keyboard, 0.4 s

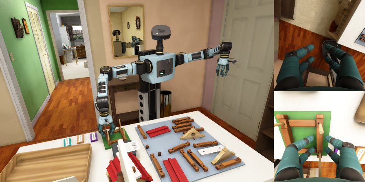R -224 612 871, 0 100 0, -93 0 -36, 27, tips 19 -22 131, 19 21 131, -19 22 131, -19 -21 131. L 673 372 1263, 0 100 0, -80 0 -60, 27, tips 19 22 131, 19 -22 131, -19 -22 131, -19 22 131. Base. Camera 674, -2 36 93, 100 5 0

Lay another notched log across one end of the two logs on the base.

R> d52 r57 w13 e1 x1 L> x1
